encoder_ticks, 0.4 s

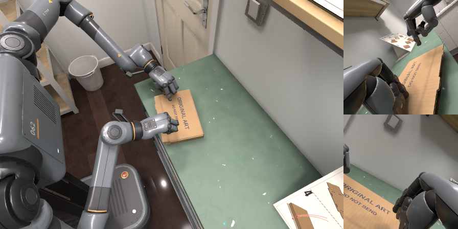R joints 1 24 -55 126 -47 -72 72, 466 -37 85, 54 6 -84, 84 -13 53, 0, tips 24 44 81, 23 46 123, 6 44 75, -13 40 67. L joints 66 80 -103 117 44 17 24, 516 121 41, 21 -42 -88, -37 80 -47, 0, tips 23 -44 81, 23 -46 123, 6 -44 75, -13 -40 67. Torso joints 655. Base. Camera 368 -411 756, 14 53 -84, 93 -36 -6
2055,2317,1418,3480,1510,1223,2865,0,24,44,81,23,46,123,6,44,75,-13,40,67,2797,2959,871,3374,2547,2237,2318,0,23,-44,81,23,-46,123,6,-44,75,-13,-40,67,655,0,0,2048

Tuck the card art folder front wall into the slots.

2215,2115,1347,3270,1446,1013,2868,0,24,44,81,23,44,123,6,44,75,-13,40,67,2785,2949,874,3368,2551,2227,2307,0,23,-45,81,22,-40,121,6,-43,75,-13,-40,68,653,0,0,2047
